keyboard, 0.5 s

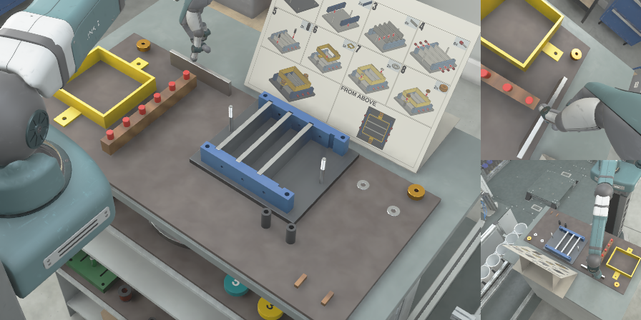R -69 1004 1217, 39 80 -46, -52 60 60, 0, tips 52 50 115, 20 38 112, 6 40 64. Base. Camera 1079, 0 74 67, 100 0 0

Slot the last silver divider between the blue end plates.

> f10 w1
